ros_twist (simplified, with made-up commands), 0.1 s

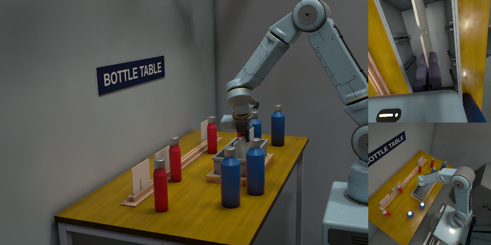R 481 -137 114, 0 -42 -91, -100 0 0, 2. Base. Camera 79 1335 515, 39 -90 -22, -92 -39 -4

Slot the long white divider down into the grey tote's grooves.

twist: {linear: {x: -0.001, y: -0.003, z: -0.073}, angular: {x: 0.00, y: 0.00, z: 0.00}}
gripper: {position: 0.000}
cmd_vel: {linear: {x: 0.000, y: 0.000}, angular: {z: 0.00}}
